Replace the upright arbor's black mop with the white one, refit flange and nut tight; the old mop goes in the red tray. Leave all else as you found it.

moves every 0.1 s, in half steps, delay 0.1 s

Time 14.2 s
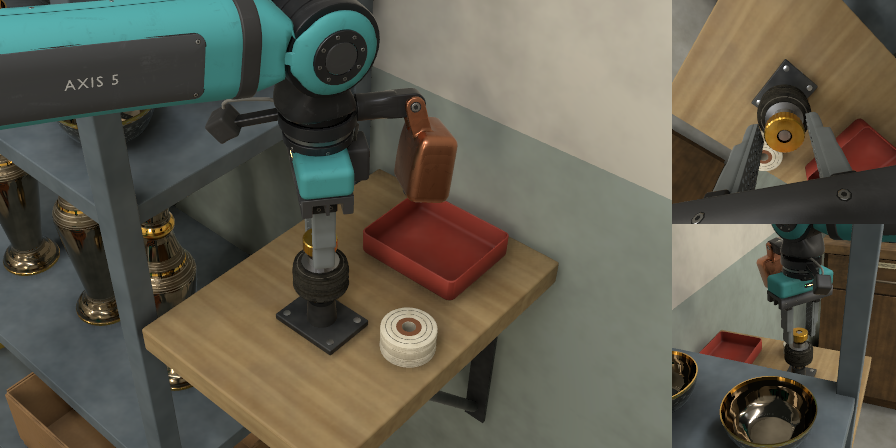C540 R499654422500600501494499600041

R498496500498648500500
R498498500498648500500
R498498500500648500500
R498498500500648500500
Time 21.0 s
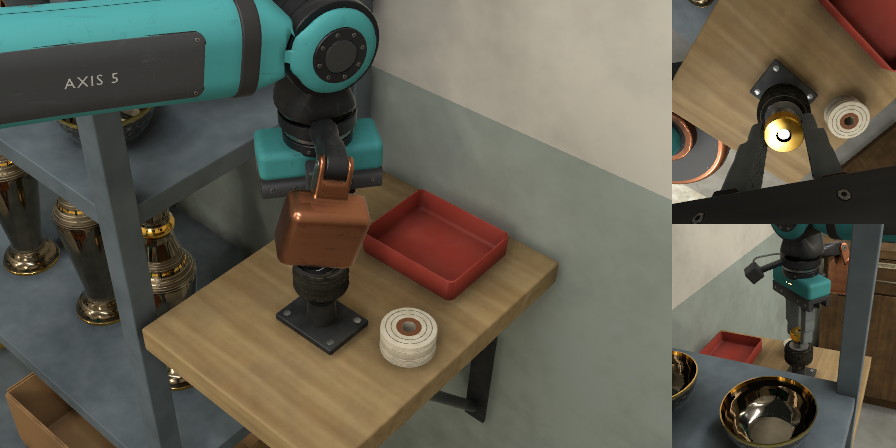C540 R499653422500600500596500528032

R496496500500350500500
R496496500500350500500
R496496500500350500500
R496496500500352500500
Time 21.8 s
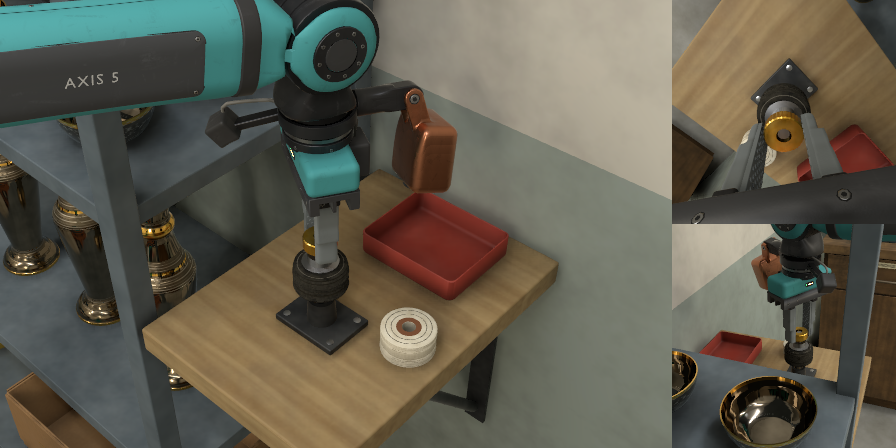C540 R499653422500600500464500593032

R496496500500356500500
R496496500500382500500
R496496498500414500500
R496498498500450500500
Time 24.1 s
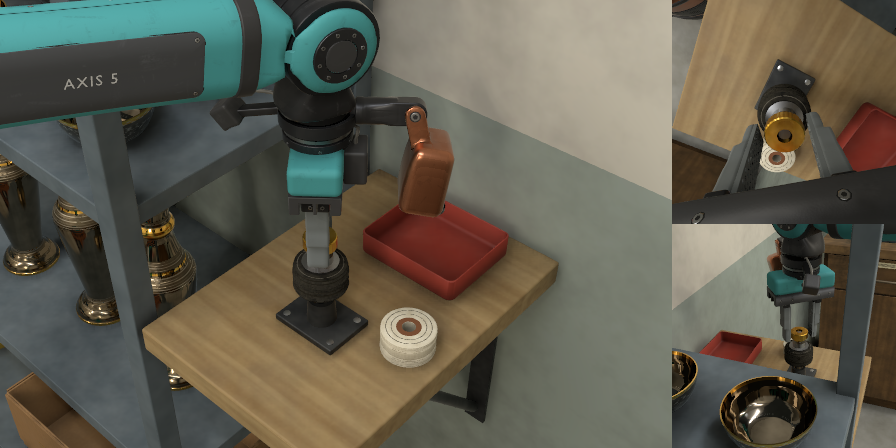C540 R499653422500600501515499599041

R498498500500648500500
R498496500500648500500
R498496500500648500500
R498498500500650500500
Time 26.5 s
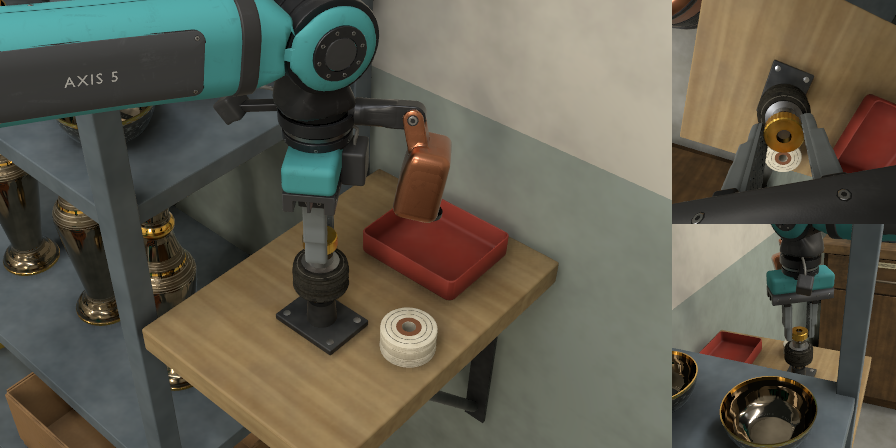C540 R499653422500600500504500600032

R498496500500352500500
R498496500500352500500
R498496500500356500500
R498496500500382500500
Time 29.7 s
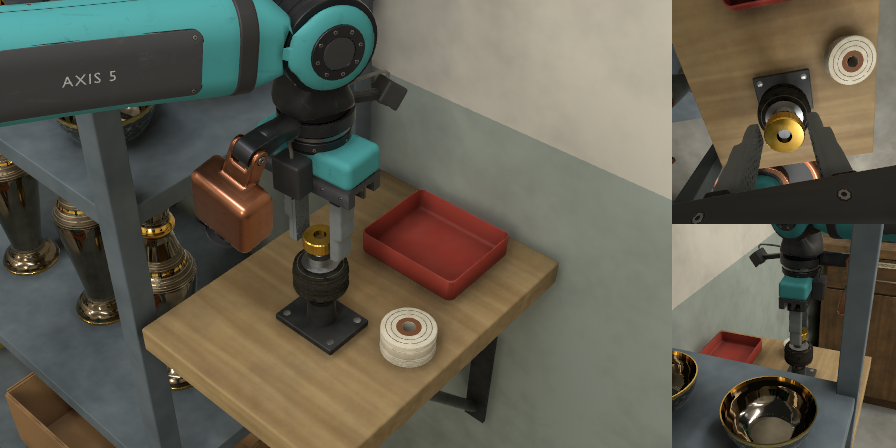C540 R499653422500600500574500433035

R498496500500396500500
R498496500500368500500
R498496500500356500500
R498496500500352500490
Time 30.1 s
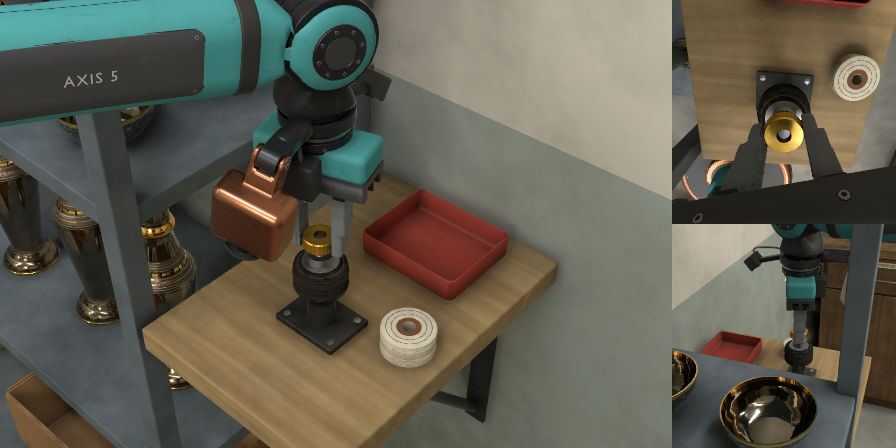C540 R499653422500600500594500467032

R498496500500352500500
R498496500500352500500
R498496500500352500500
R498496500500352500500
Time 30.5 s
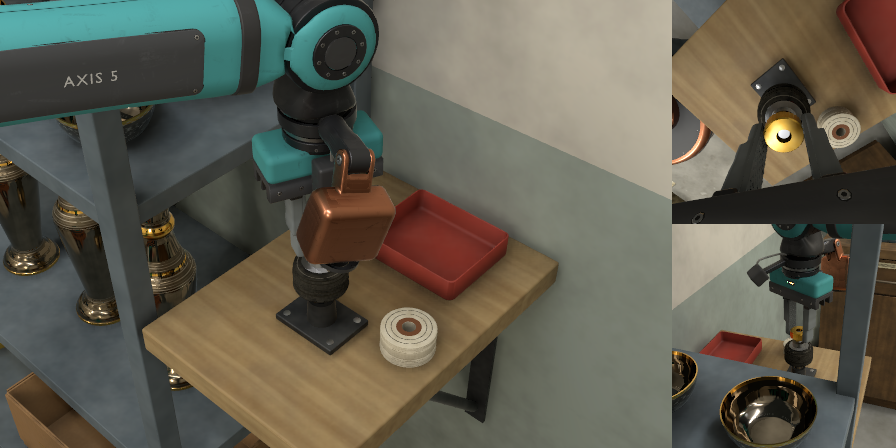C540 R499653422500600500583500556032

R498496500500350500500
R498496500500350500500
R498496500500350500500
R498496500500352500500
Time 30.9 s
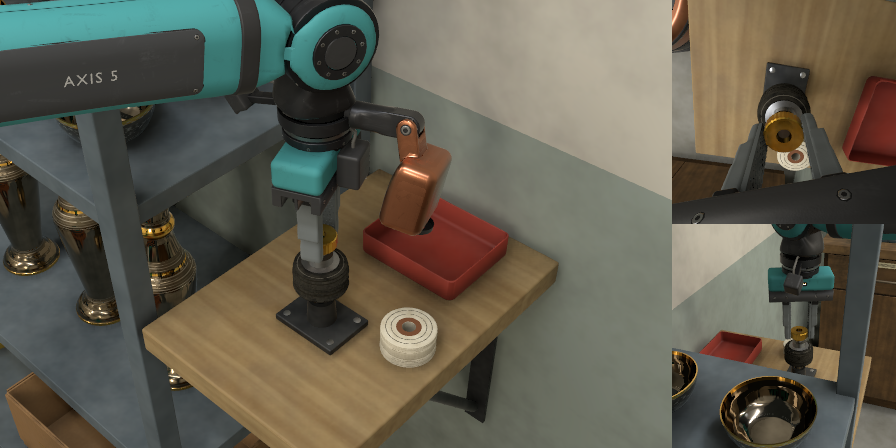C540 R499653422500600500525500597032

R498496500500352500500
R498496500500352500500
R498496500500352500500
R498496500500356500500
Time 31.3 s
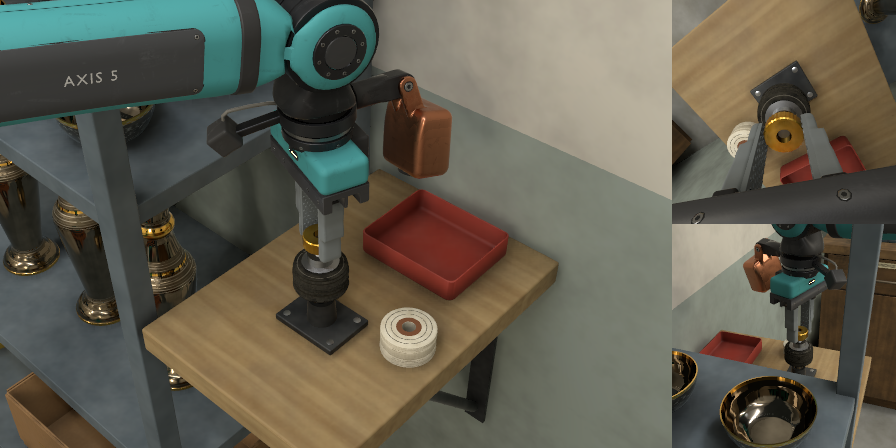C540 R499653422500600500445500584032

R498496500500380500500
R498496500500412500500
R498498500500450500500
hold
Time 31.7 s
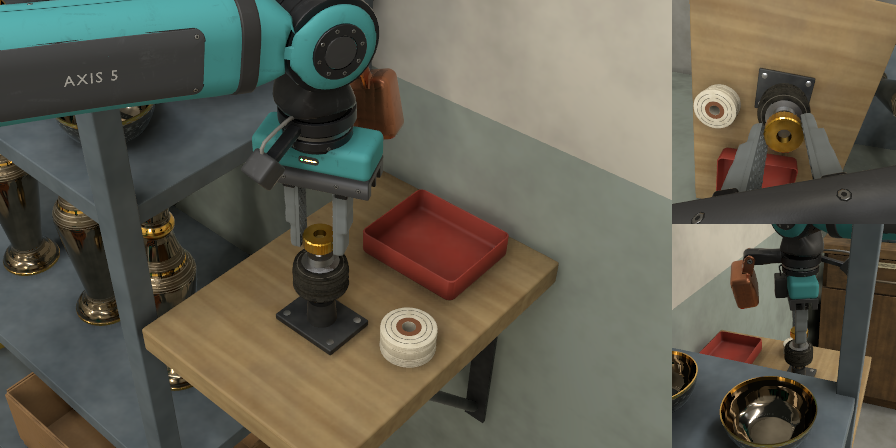C540 R499653422500600500404500528032

hold
hold
hold
R498498500500536500510
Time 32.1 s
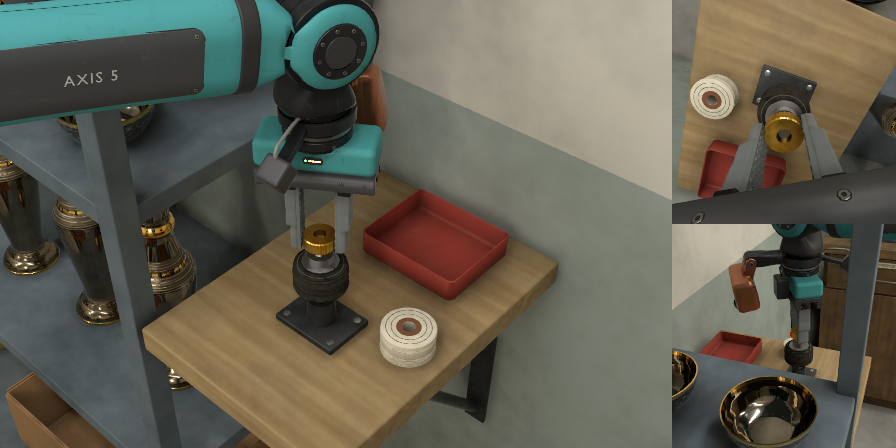C540 R499653422500600500402500518032

R498498500500574500509
R498496500500614500500
R496496500500634500500
R496496500500644500500
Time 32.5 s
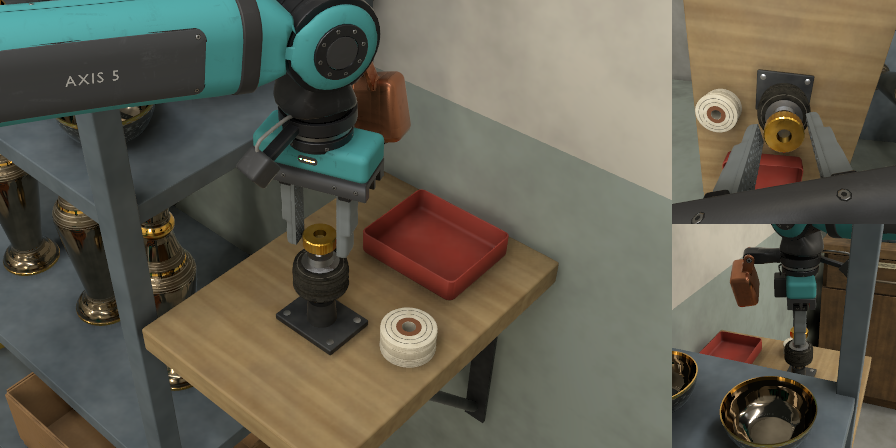C540 R499653422500600500412500547041

R496498500500648500500
R498498500500648500500
R498498500500648500500
R498498500498648500500
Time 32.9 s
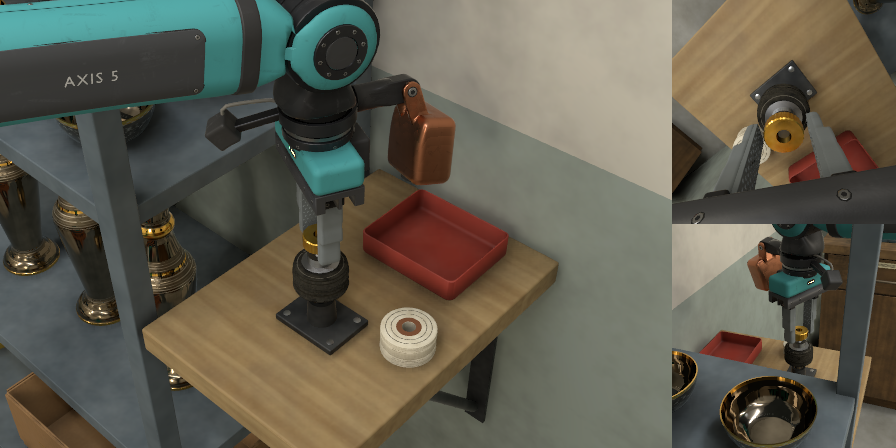C540 R499653422499600500474499596041

R498498500498650500500
R498498500498650500500
R498498500500650500500
R498496500500648500500
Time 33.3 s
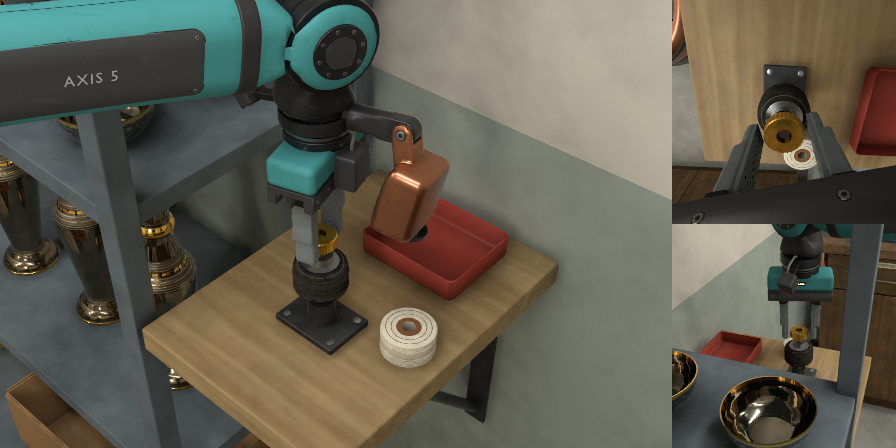C540 R499653422500600500554500584041

R498496500500648500500
R498496500500648500500
R498498500500648500500
R498498500500648500500
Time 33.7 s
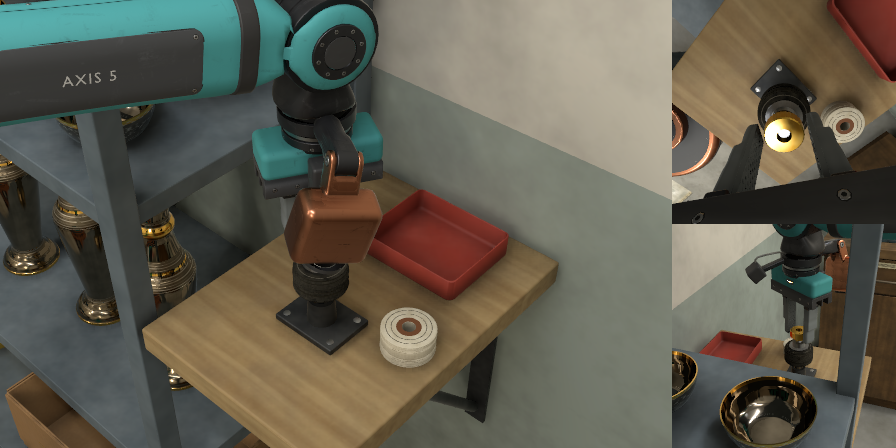C540 R499653422500600500599500517041

R498498500500644502500
R498498500500618502500
R498498500500580502485
R498498500500512500500
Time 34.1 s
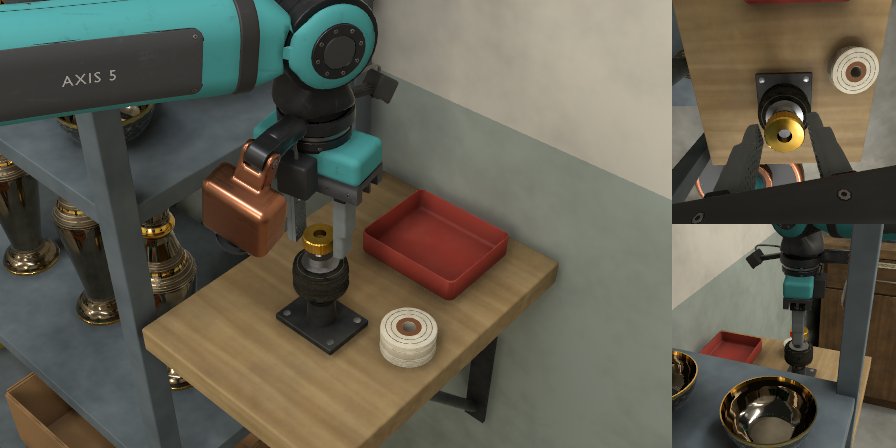C540 R499653422500600500581500441041

R498498500500450500500
R498496500500398500500
R498496500500370500500
R498496500500356498500
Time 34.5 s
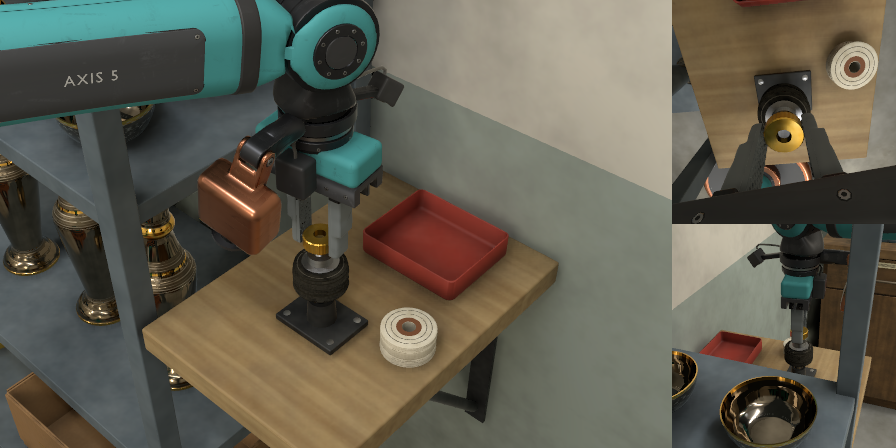C540 R499653422500600500586500449033

R498496500500352498490
R498496500500350498500
R498496500500352500500
R498496500500352498500
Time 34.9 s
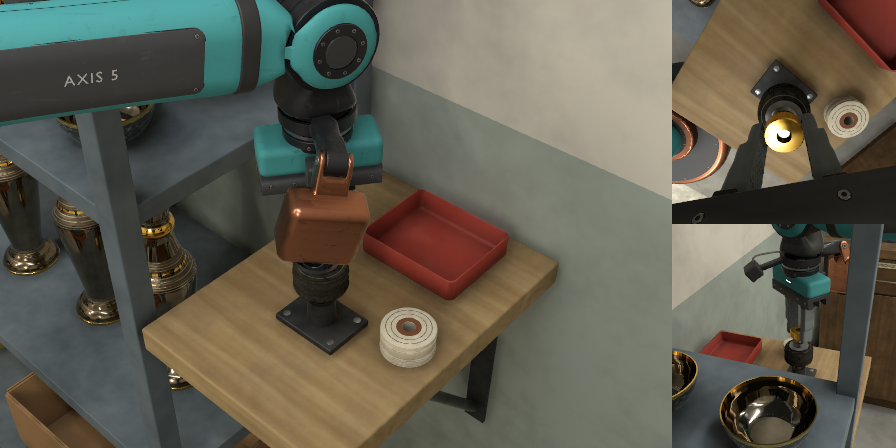C540 R499653422500600500596500528032

R498496500500352498500
R498496500500350498500
R498498500500350500500
R498498500502350500500
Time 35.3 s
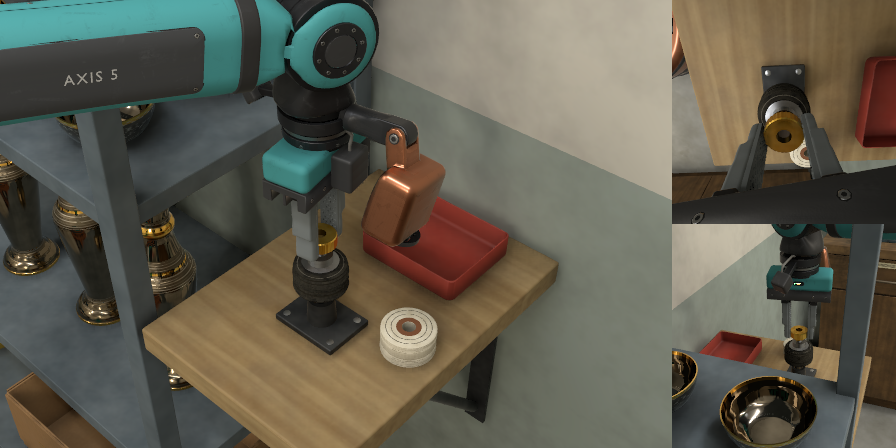C540 R499653422500600500544500590032

R498498500502352500500
R498498500502352500500
R498498500500352498500
R498498500502352500500
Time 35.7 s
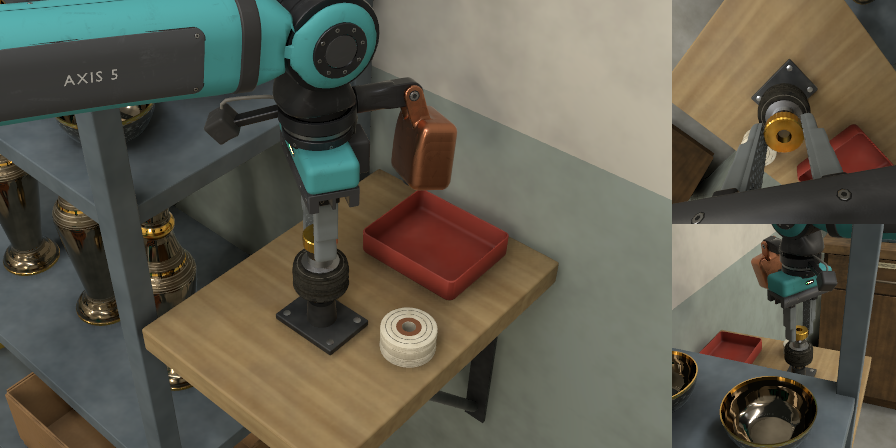C540 R499653422500600500463500593032

R498496500502356500500
R498494500500382500500
R498492500500412500500
R498492500500450500500
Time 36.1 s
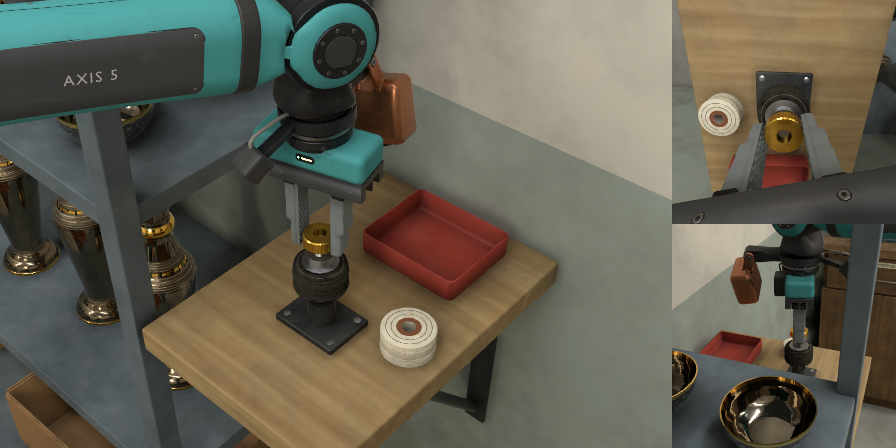C540 R499652422500600500408500539032

hold
hold
hold
hold
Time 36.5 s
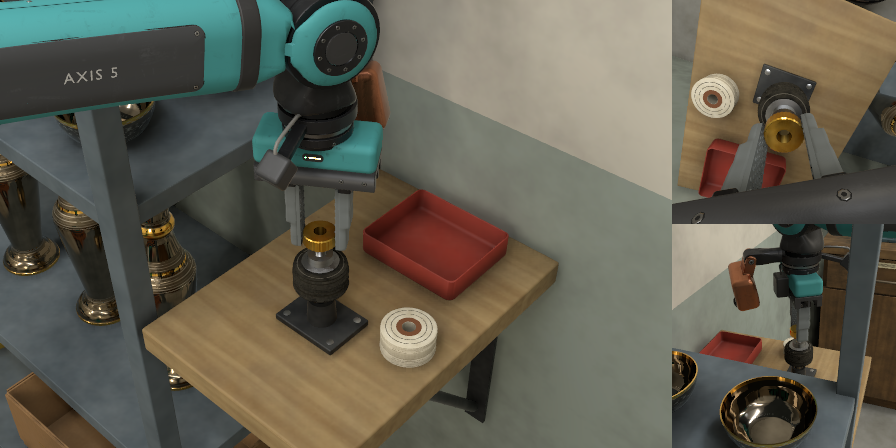C540 R499652422500600500402500518032

R498484500
R500470502500502500500
R508462517500514500500
R520470537500528498500
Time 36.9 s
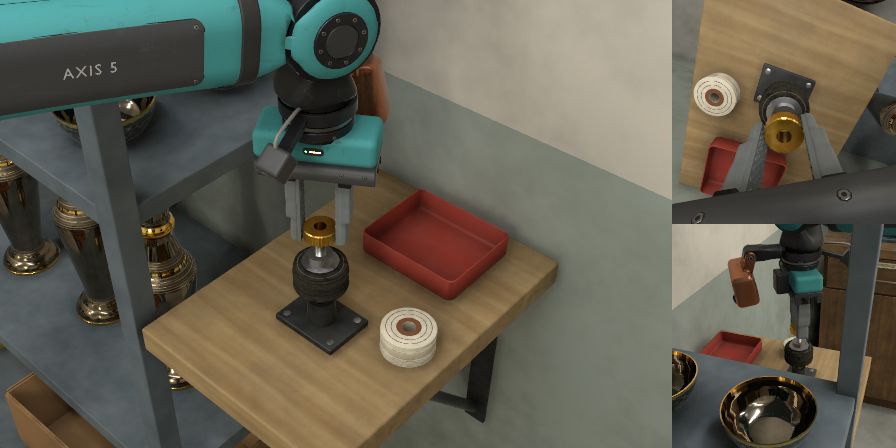C540 R499649422500600500402500519032

R535500563500548500500
R547536578500562500500
R545576576500564500500
R537606563500556498500
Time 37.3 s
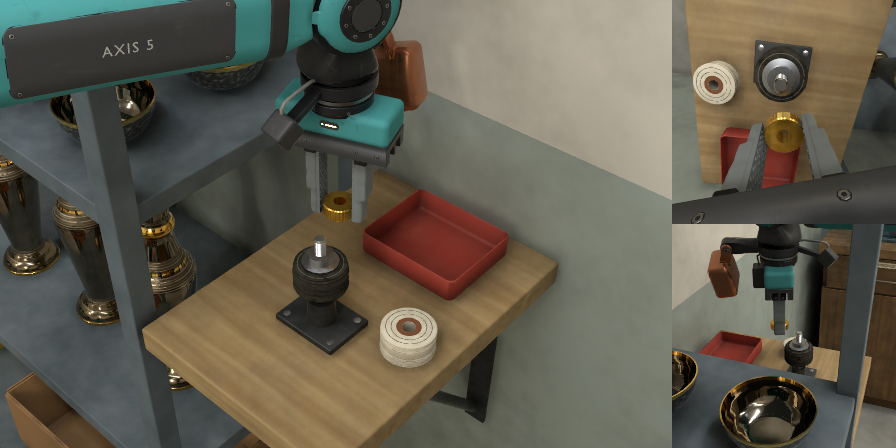C540 R505650432500600500410500543032

R522622537500540498500
R508622519502526498500
R501604506502516498500
R498578500
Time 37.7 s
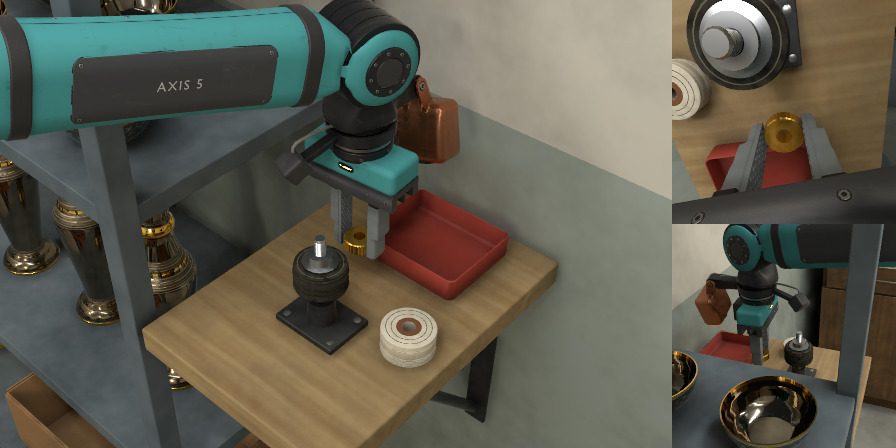C540 R509670438500600500422500563032

R498548500
R498528500
hold
hold
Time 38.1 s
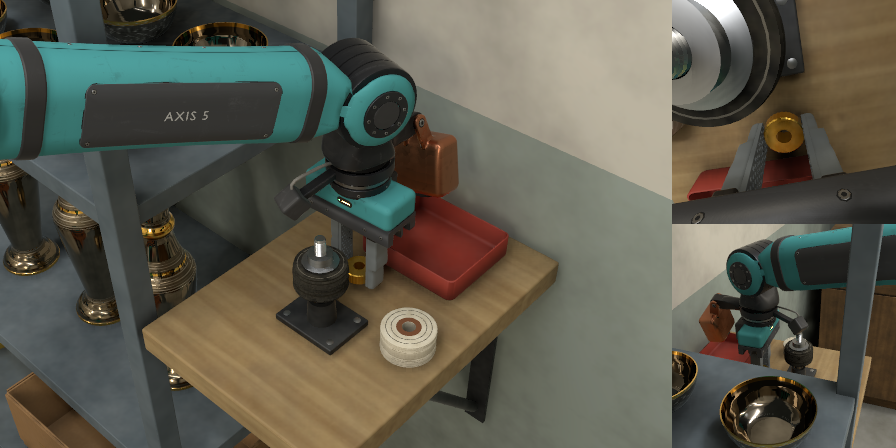C540 R509678438500600500424500565032

hold
hold
R498498500500500500513
hold
hold
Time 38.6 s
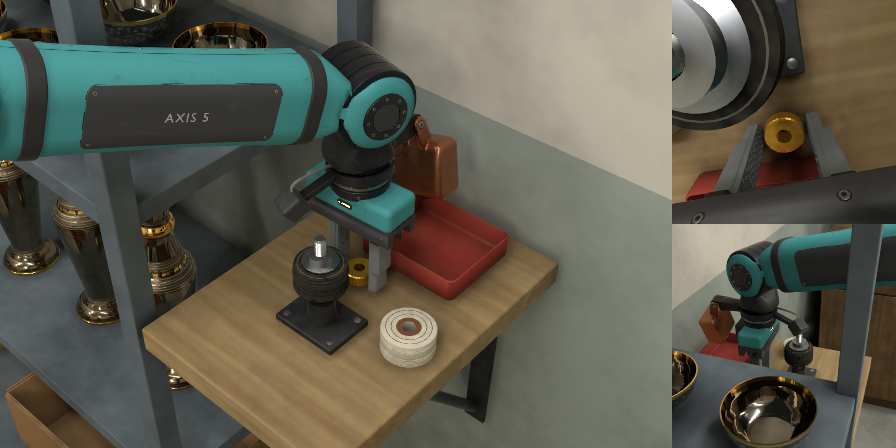C540 R509679438500600500424500565045

hold
R496490498
R496478498
R495454495502502496500
R491426491507506489500
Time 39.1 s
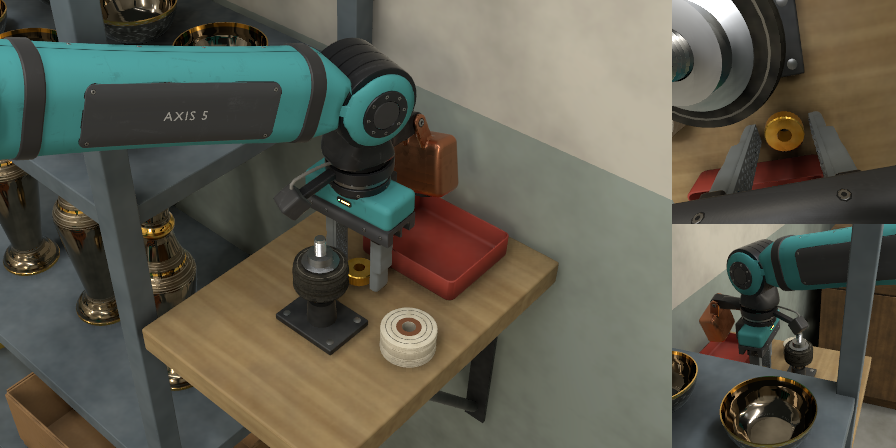C540 R509677438500600500424500565045

R482400480517510478500
R474384469528516465500
R465380458538522454500
R462382451543526447500
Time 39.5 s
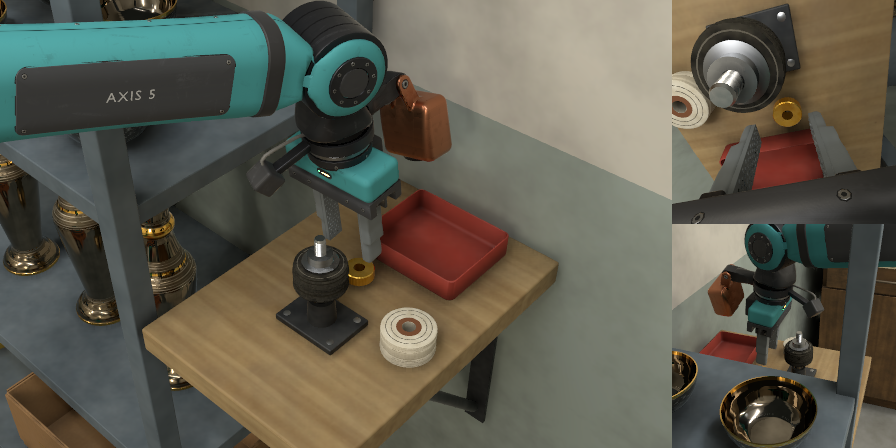C540 R507662435513599510428503569045

R458388447545526443500
R458394445545528443500
R462418447545528443500
R467458452545528443500
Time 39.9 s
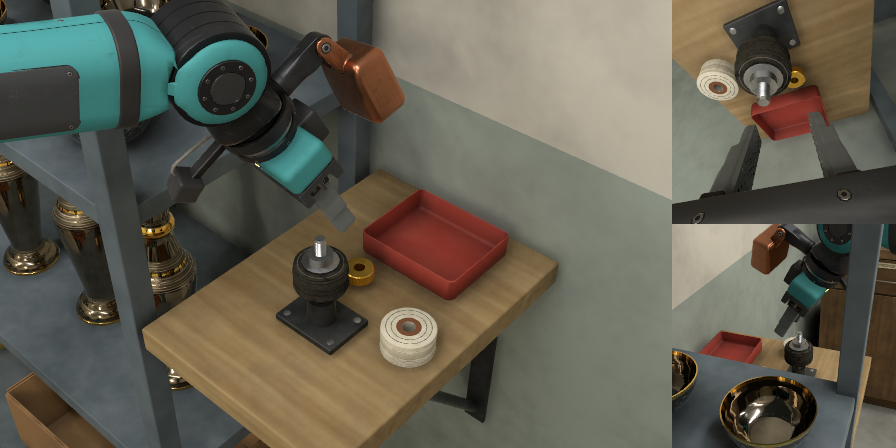C540 R501645427544585529440504580045

R478512465540524448497
R492560481531518459497
R506578497521512472497
R517570506
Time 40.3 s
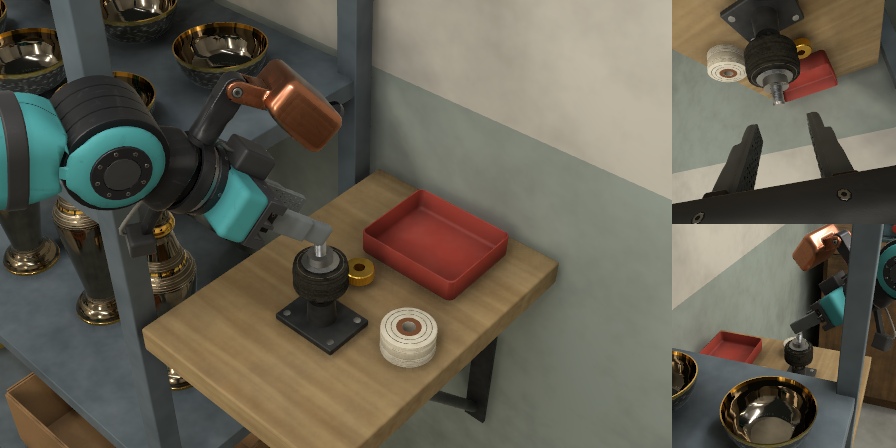C540 R498646421569562537452501588039

R519546508
R513526506
R506512503
hold
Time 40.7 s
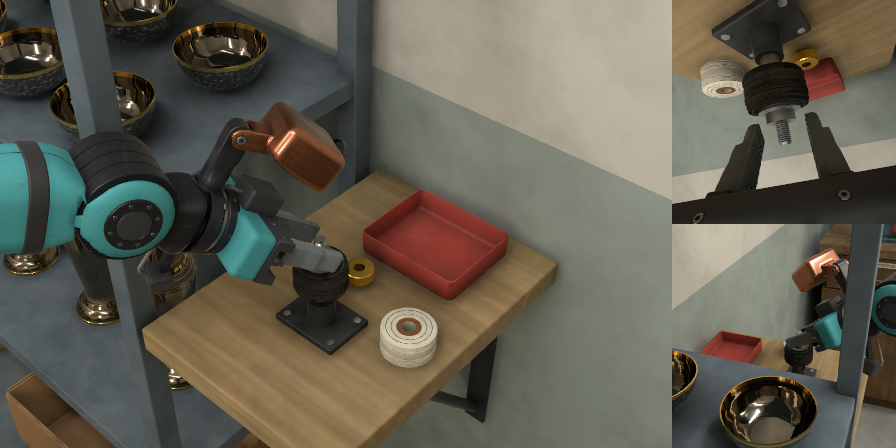C540 R501655423572558538454500589039

R498502500500500500478
hold
hold
hold
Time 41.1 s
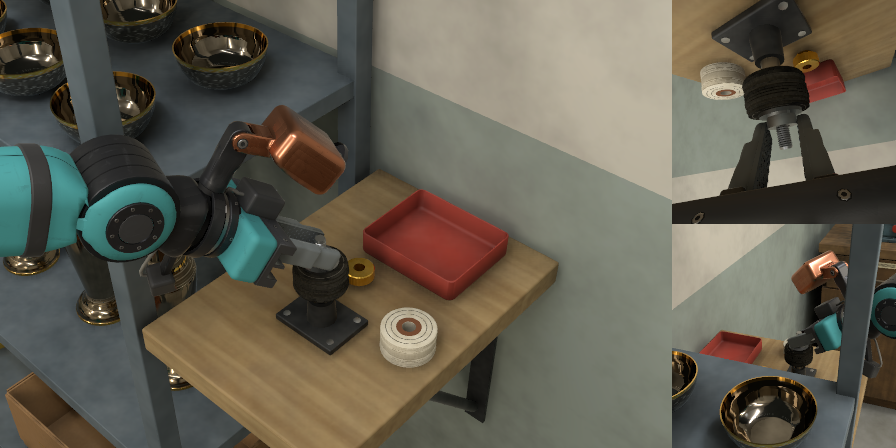C540 R501655423572558538454500589025

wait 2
R498486500500500500490
R498474500
R498454500
R496442498
R491436491
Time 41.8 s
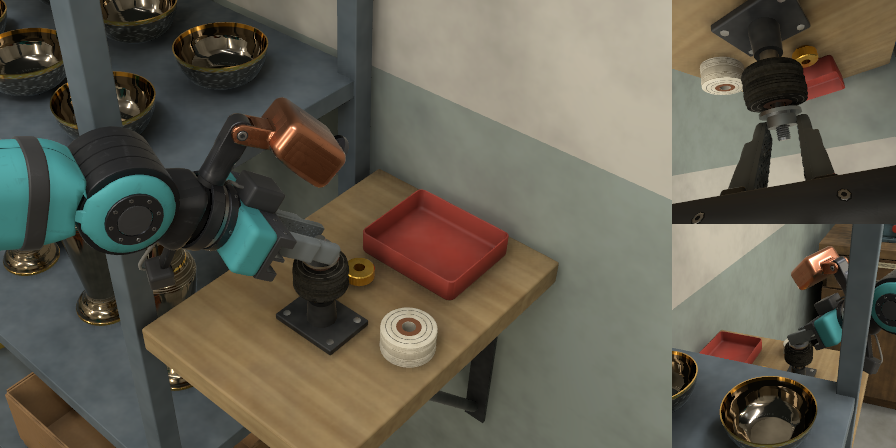C540 R501652423572558538454500589024

R478438479
R455462458500502500500
R431492437500504500500
R427538433500506500500
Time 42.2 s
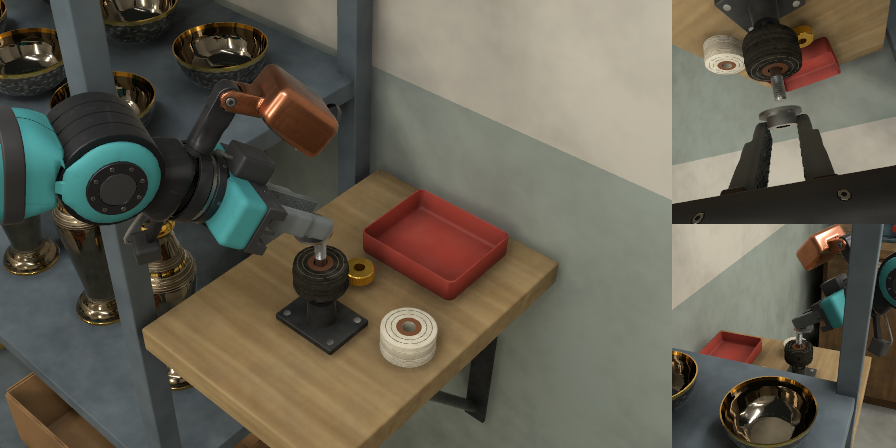C540 R498643420572558538454500589024

R436576442
R458606461500504500500
R478622479
R491620491
